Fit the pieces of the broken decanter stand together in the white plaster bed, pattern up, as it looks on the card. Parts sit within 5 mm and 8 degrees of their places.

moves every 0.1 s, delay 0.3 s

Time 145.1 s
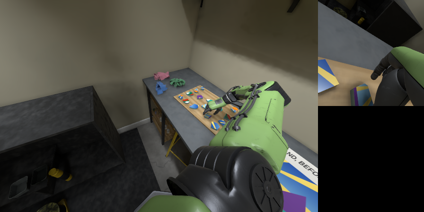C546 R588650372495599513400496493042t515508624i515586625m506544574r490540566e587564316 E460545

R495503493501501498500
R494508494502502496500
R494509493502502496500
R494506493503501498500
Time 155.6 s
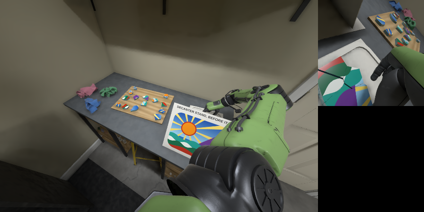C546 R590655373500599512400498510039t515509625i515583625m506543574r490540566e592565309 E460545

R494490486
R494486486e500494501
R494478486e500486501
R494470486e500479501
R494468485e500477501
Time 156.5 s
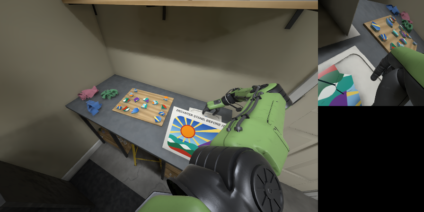C546 R590654373499599511400498510039t515509625i515583625m506543574r490540566e592565310 E460545

hold
hold
hold
B500500507
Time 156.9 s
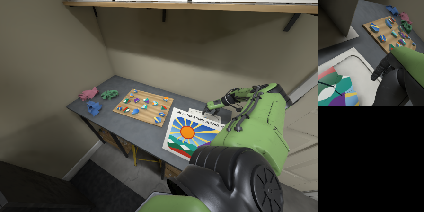C546 R590654373499599511400498510039t515509625i515583625m506543574r490540566e592564310 E460545

B500500520
R493490486 B500500538
R491490487 B500500553
B500500565
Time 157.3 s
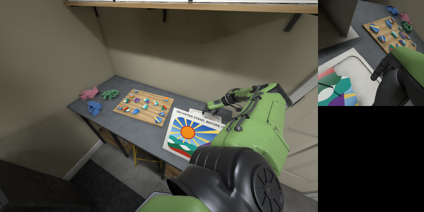C546 R590654373499599511400498510039t515509625i515583625m506543574r490540566e592564309 E460545

B500500571
R493490486 B500500573
B500500569
B500500561
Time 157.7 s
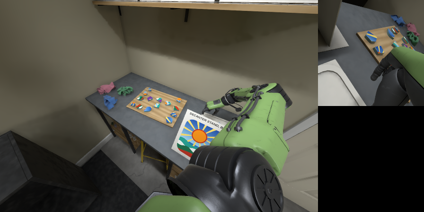C546 R590654373499599511400498510039t515509625i515583625m506543574r490540566e594564308 E460545

B500500548
R495491484 B500500533
B500500517
R497494490 B505500505
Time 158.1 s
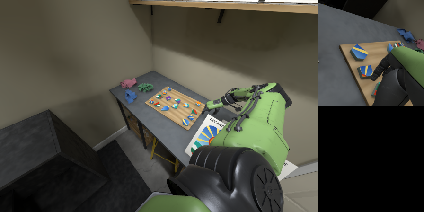C546 R590653373499599511400498510039t515509625i515583625m506543574r490540566e594564308 E460545

R499499498 B514500498
B526500498
B537500498
B547500498
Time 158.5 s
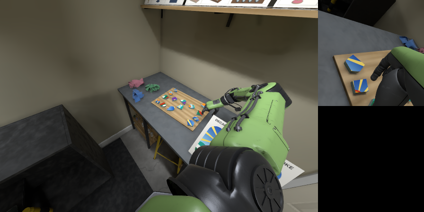C545 R589651376499599512400498510039t515509625i515583625m506543574r490540566e592564317 E460545

B555500499
B561500499
B567500500
B570500500
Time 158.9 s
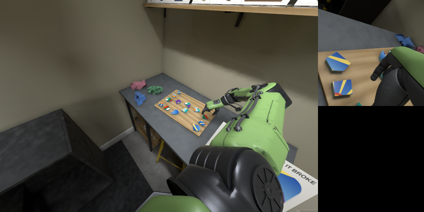C546 R589652375499599511401498510039t515509625i515583625m506543574r490540566e593564313 E460545

B572500500
B570500500
B567500500
B562500501
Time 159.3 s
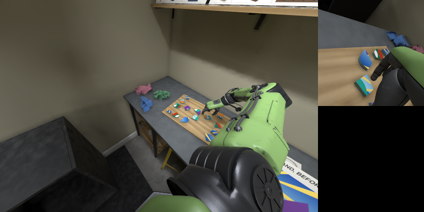C546 R590652374499599511401498510039t515509625i515583625m506543574r490540566e594564312 E460545

B556500500
B548500500
B539500500
B528500501
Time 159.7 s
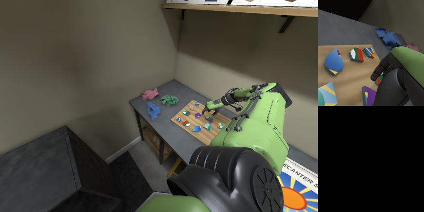C546 R590652374499599511401498510039t515509625i515583625m506543574r490540566e595564313 E460545

B516500500
B506500498
B501500488
B499500471
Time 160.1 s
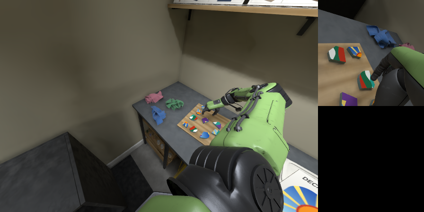C546 R590652374499599511400498510039t515509625i515583625m506543574r490540566e594564314 E460545

R500500497 B500500453
R501498494 B500500439
B500500431
R495486479502501500500 B499500427
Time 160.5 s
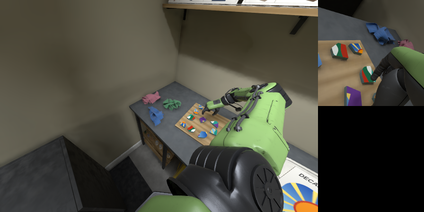C546 R590653373500599511400498510039t515509625i515583625m506543574r490540566e591564314 E460545

R493486479 B499500429
B500500435
B501500446
R494493489 B501500461
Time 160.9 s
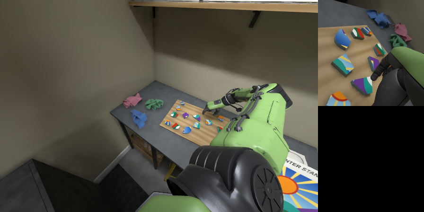C546 R590654372499599511401497510039t515509625i515583625m506543574r490540566e588564312 E460545

R493492488 B500500478
hold
R490488485
hold
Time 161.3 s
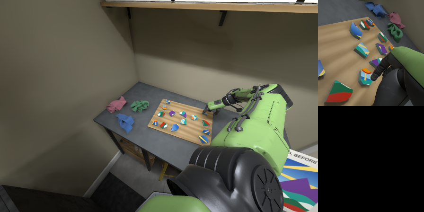C546 R591654372499599511401498510039t515509625i515583625m506543574r490540566e591564310 E460545

hold
hold
hold
hold
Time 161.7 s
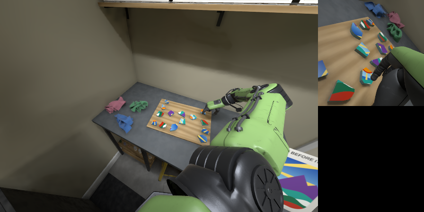C546 R590653373499599511401498510039t515509625i515583625m506543574r490540566e592564310 E460545

hold
hold
R494491486
R494491487t500499500i500502500
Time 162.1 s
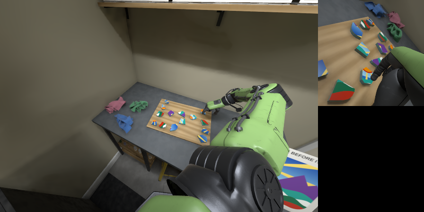C546 R590654373499599511401498510039t515509625i515583625m506543574r490540566e592564310 E460545

R495494493503505498500
R496497500505511497500
R498500508508517497500
R498500515510522497500
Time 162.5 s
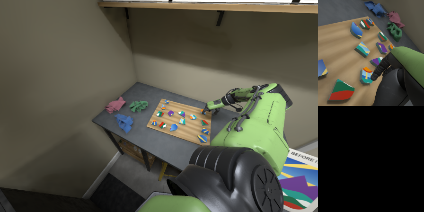C546 R590654373499599511401498511039t515509625i515584625m506543574r490540566e592564310 E460545

R498499519512525498500
R497496521513526499500
R497493520513527501500
R497489519513527502500
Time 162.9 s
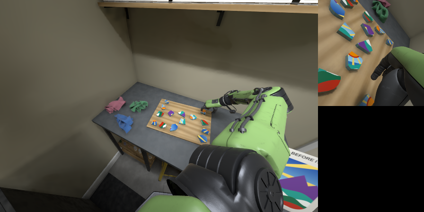C546 R591657383507597521406499535040t515509625i515585625m506543574r490540566e593566308 E460545

R497487517512527504500
R496485515512527505500
R496484512512527507500
R497483509512527508500
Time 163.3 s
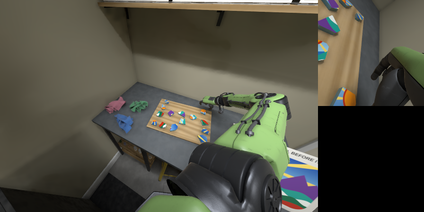C546 R592658398516593533426489566040t515509625i515585625m506543574r490540566e595570306 E460545

R497482507511526508500
R497482504511526509500
R497483501510526510500
R497485498509526511500
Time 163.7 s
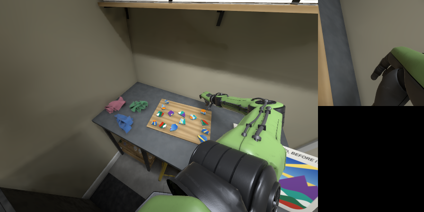C546 R591654409520590540458472586040t515509625i515585625m506543574r490540566e595577304 E460545

R497486495509525511500
R497489493508525512500
R497492493507526512500
R497495493506526512500
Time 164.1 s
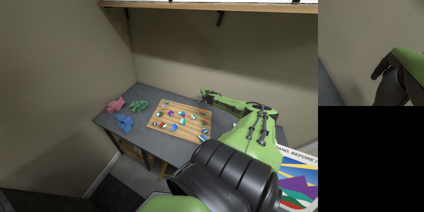C546 R589649416522588542497457590040t515509625i515585625m506543574r490540566e592583304 E460545

R495497495505526513500
R494495497504526514500
R492495495502526514500
R492495492500526514500
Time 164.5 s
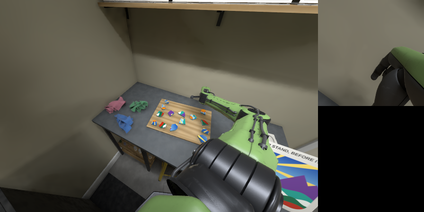C546 R587646416522588542536453581040t515509625i515585625m506543574r490540566e589588304 E460545

R491496488499526514500
R490497485498525514500
R489500481496525513500
R489503477494525513500
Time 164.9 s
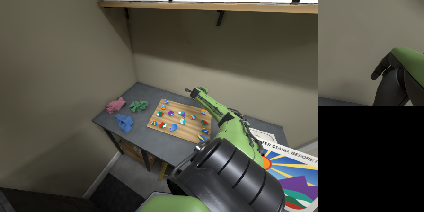C546 R583646416518592535571463560040t515509625i515585625m506543574r490540566e579599308 E460545

R488506473492525513500
R487509470491525512500
R487512465488524511500
R489514460486523509500
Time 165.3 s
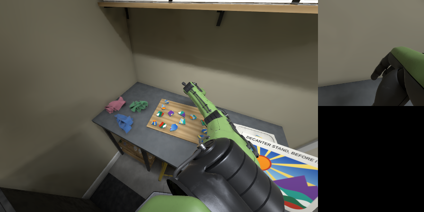C546 R576649411511597524593482532040t515509625i515585625m506543574r490540566e566603314 E460545

R490516455484523508500
R492518450482522506500
R495517448483519505500
R498516449484516503500
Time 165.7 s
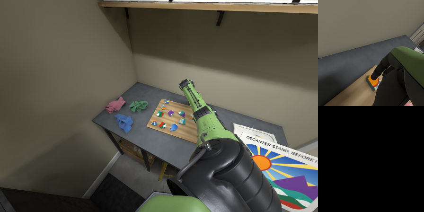C546 R570655401502600504600498500040t515509625i515585625m506543574r490540566e554602320 E460545

R500512454487512502500
R500507459490508501500
R500501470495504500500
R500497479498502500500
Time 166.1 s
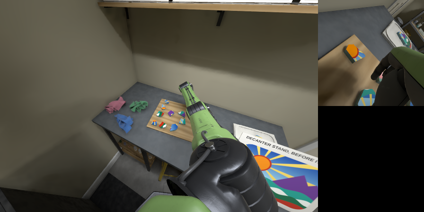C546 R568664385494598480597500474040t515509625i515585625m506543574r490540566e545599324 E460545

hold
R500495484
R499496484
R500501484501500501500
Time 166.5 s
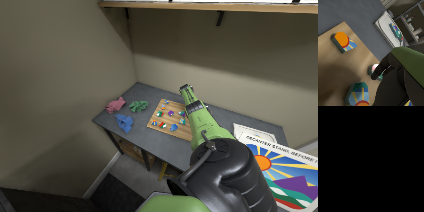C546 R568666380493596474595499468040t515509625i515585625m506543574r490540566e543598325 E460545

R500505484
R499506484502500501500
R499505484502499500500
R499502484
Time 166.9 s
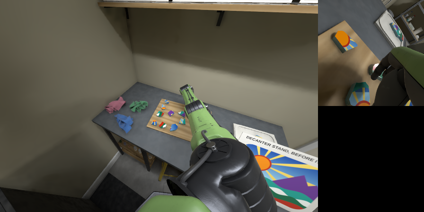C546 R568667380492596474595499468040t515509625i515585625m506543574r490540566e543597325 E460545

R499499484
R498497485501500500500
hold
hold
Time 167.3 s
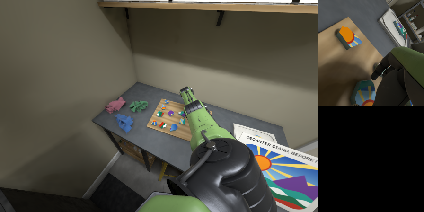C546 R568671380492597475595500469040t515509625i515585625m506543574r490540566e542598325 E460545

hold
Rt500507500i500491500
Rt500511500i500488500
Rt500511500
Rt500498500i500499500
Rt501501499i501496499r500500499
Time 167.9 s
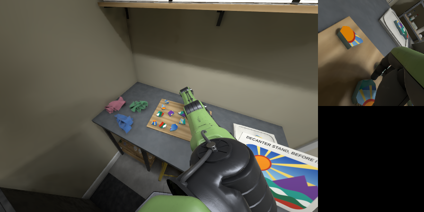C546 R568672380492597476595500469039t515510625i515584625m506543574r490540566e542598325 E460545

Rt501506499i501491499m500500497r500500497
Rt501511499i501490499
Ri501491499m500500497r500500497
R499492485t500513498i501488498m500500497r500500497
R499489485m500500497
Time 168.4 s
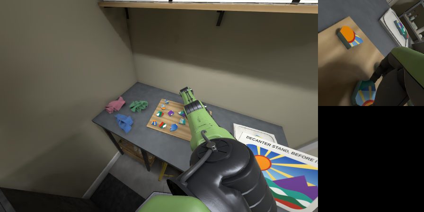C546 R568672380492597476595500469030t515514624i515576625m507543572r490540564e542598325 E460545

R499484485499500500500m500500497r500500497
R499479484498500500500m500500497r500500497
R499480484498500500500
R499486484m500500497r500501498
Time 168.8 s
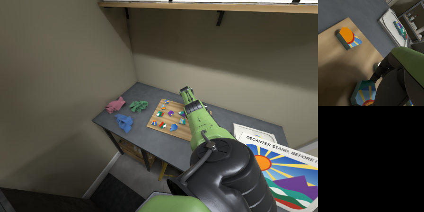C546 R568670380492597475595500469029t515515624i514576625m507543568r490540561e542598325 E460545

hold
R500495484
Rm500501498r500501499
R501493489502497500500
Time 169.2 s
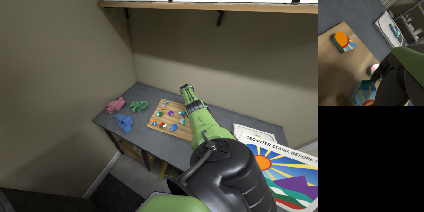C546 R568665380492596473595499469029t515515624i514576625m507543565r490541558e543597325 E460545

R504488497505492501500
R509483507507486500500r499501499
R513478514510481499500
R515476517511476497500
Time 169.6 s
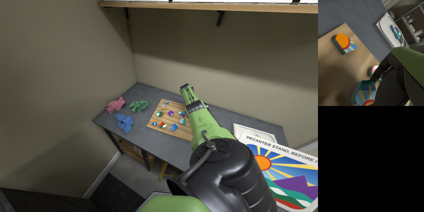C546 R569665381493596474596499471030t515515624i514576625m507544563r490542557e544597325 E460545

R516474518511474496500
R516476515510473494500
R517476514509472492500
R516479511507472491500
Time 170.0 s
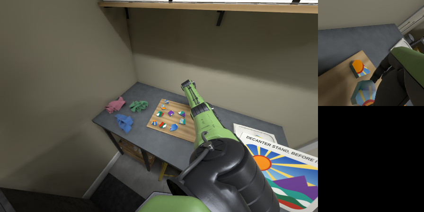C546 R574657393501599485600499499030t515515624i514576625m507544563r489543556e550599323 E460545

R515480509506473490500
R514483507505473489500
R514484506504473488500
R513486505503473487500
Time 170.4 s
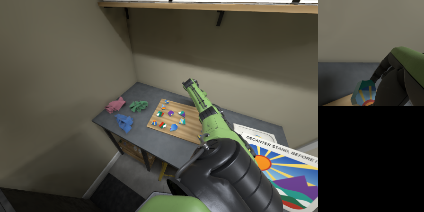C546 R580649405515599499592486537030t515515624i514576625m507544563r489543556e560601318 E460545

R512487503502474487500
R510489501501474486500
R509491501500474486500
R508493499499474486500
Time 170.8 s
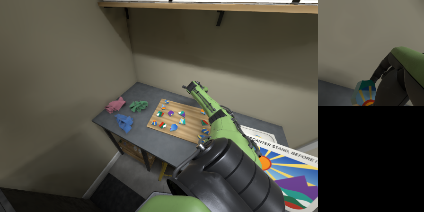C546 R584644412530594513568469567030t515515624i514576625m507544563r489543556e570600313 E460545

R507495498499474486500
R505497497498474486500
R505499496497474486500
R504501494497475487500
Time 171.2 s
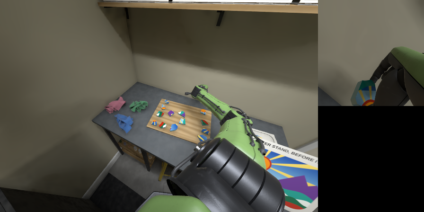C546 R587643415542587526531459586030t515515624i514576625m507544563r489543556e580596308 E460545

R504503492496475487500
R503507489495474487500
R502511485495474488500
R501513479495474489500
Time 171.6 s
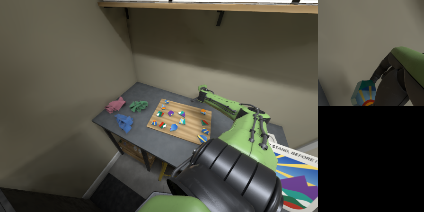C546 R588643416546580539490461592030t515515624i514576625m507544563r489543556e589588305 E460545

R501512473494474489500
R501510468493473489500
R501507464492473490500
R500504462491473492500
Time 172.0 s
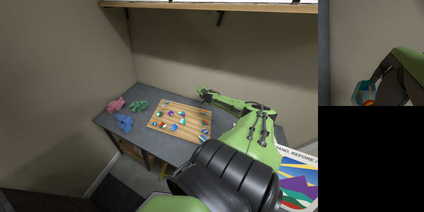C546 R588647417543575550451473583030t515515624i514576625m507544563r489543556e592583304 E460545

R500502460491472493500
R500499458490472493500
R499496456489473494500
R497493455488473495500
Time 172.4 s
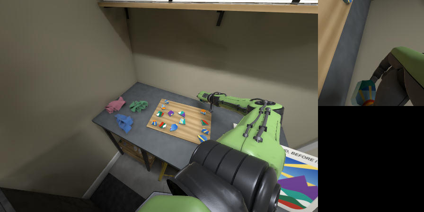C546 R588653410533576556420491560030t515515624i514576625m507544563r489543556e594578304 E460545

R496490454488473496500
R495487453487473497500
R494484451486473498500
R492480451486474499500
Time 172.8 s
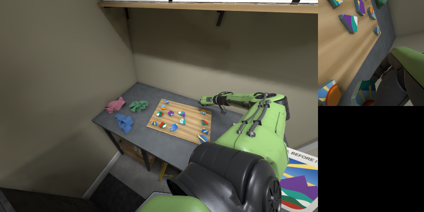C546 R589655398518582555403504525030t515515624i514576625m507544563r489543556e594571306 E460545

R491477451485474500500
R489475453486476501500
R488474456487478502500
R488475461488482502500
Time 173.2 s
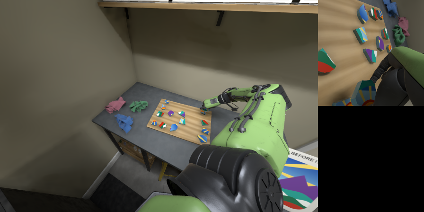C546 R588652384501590543401508486030t515515624i514576625m507544563r489543556e592565310 E460545

R488478467490486502500
R489482473494491501500
hold
hold
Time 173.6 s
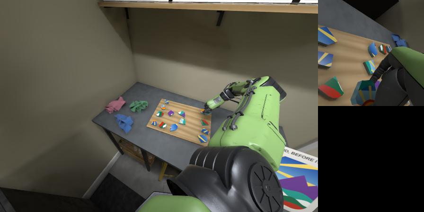C546 R586646373489596525410500457030t515515624i514576625m507544563r489543556e588561314 E460545

hold
hold
B500500504
B500500516
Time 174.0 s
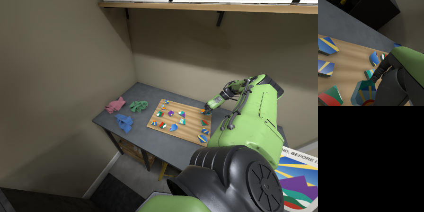C546 R585645371487597520412498452030t515515624i514576625m507544563r489543556e586560316 E460545

B500500533
R491491485 B500500549
R490491486 B500500562
R491491486500500499500 B500500569
B500500573
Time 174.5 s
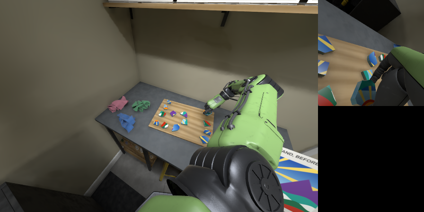C546 R585645371486597520412498452030t515515624i514576625m507544563r489543556e585560316 E460545

R493491484 B500500570
B500500563
R494491484 B500500551
B500500536
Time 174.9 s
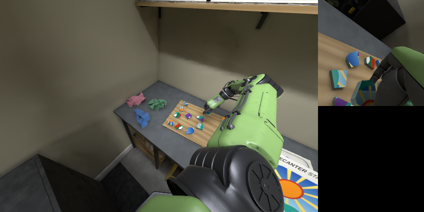C546 R585645371487597520412498452030t515515624i514576625m507544563r489543556e586560316 E460545

R496492484 B500500519
R497494488 B497500507
R499499496 B490500499
B479500499
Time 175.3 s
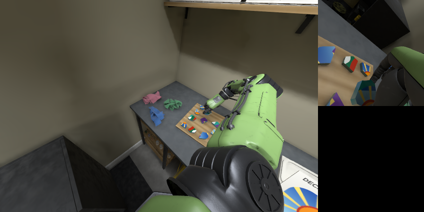C546 R584644371487597520412498452030t515515624i514576625m507544563r489543556e586560318 E460545

B468500499
B459500499
B450500499
B443500500
